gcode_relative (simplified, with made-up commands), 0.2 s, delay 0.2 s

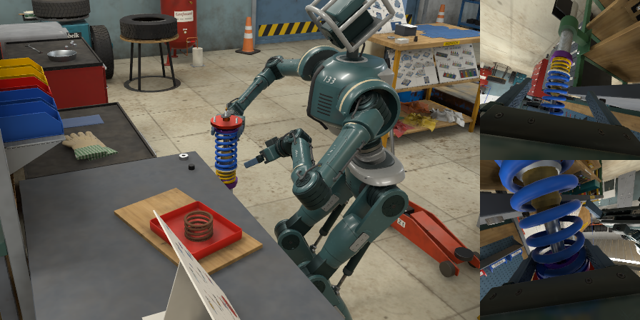R 418 -152 903, 31 95 -3, -95 31 -2, 85. L 319 -42 842, 50 -63 -59, 78 63 -1, 105. Base. Camera 680 1502 1602, -17 -88 -43, -98 18 2

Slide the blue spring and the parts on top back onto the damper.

T1 G91 G1 X-0.2 Y-0.9 Z-0.6 A0.0 B0.0 C0.0 S99.7
